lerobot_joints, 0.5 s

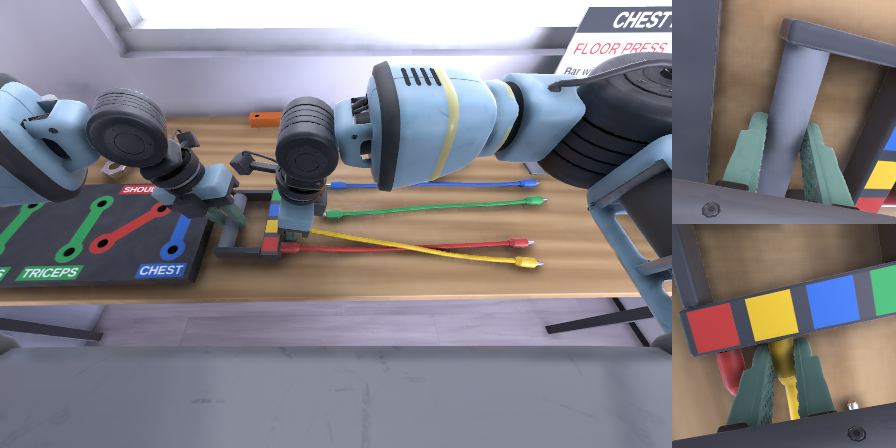R joints 128 9 -97 101 92 -69 1, 439 85 27, 2 26 -97, 100 0 2, 16. L joints 132 55 -102 119 96 -72 63, 459 204 25, 1 -20 -98, 0 -98 20, 26. Torso joints 308. Base. Head 0 57. Camera 214 0 394, 54 0 -84, 0 -100 0
{"right_j1.pos": 127.5, "right_j2.pos": 9.0, "right_j3.pos": -96.5, "right_j4.pos": 100.7, "right_j5.pos": 91.6, "right_j6.pos": -68.7, "right_j7.pos": 1.3, "right_grip.pos": 15, "left_j1.pos": 131.8, "left_j2.pos": 54.6, "left_j3.pos": -102.3, "left_j4.pos": 119.0, "left_j5.pos": 96.4, "left_j6.pos": -72.3, "left_j7.pos": 63.0, "left_grip.pos": 24, "t1.pos": 307.7, "forward.pos": 0.0, "left.pos": 0.0, "turn_left.pos": 0.0, "pan.pos": -0.1, "tilt.pos": 57.3}

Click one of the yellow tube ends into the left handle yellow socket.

{"right_j1.pos": 127.4, "right_j2.pos": 9.5, "right_j3.pos": -96.6, "right_j4.pos": 101.1, "right_j5.pos": 91.6, "right_j6.pos": -68.7, "right_j7.pos": 1.1, "right_grip.pos": 0, "left_j1.pos": 131.9, "left_j2.pos": 54.8, "left_j3.pos": -102.3, "left_j4.pos": 119.0, "left_j5.pos": 96.1, "left_j6.pos": -72.7, "left_j7.pos": 62.9, "left_grip.pos": 0, "t1.pos": 307.7, "forward.pos": 0.0, "left.pos": -0.1, "turn_left.pos": 0.0, "pan.pos": -0.2, "tilt.pos": 57.2}
